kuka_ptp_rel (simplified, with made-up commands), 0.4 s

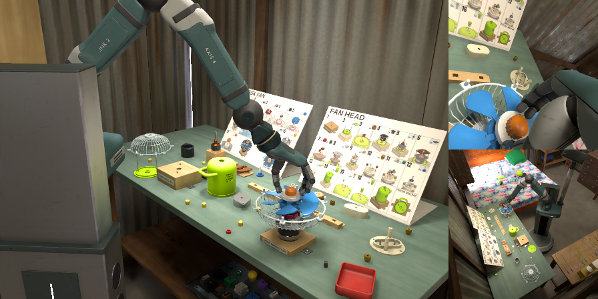R joints 89 36 114 -7 2, 83 -558 159, 3 -1 -100, -2 -100 1, 44, tips 15 18 124, 21 76 126, 4 77 125. Torso joints 713. Base. Camera -898 -453 615, 94 7 -33, 7 -100 0

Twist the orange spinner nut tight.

PTP_REL {A1 -1.69, A2 -0.15, A3 1.21, A4 -3.14, A5 -24.05}
GRIP(43.6)
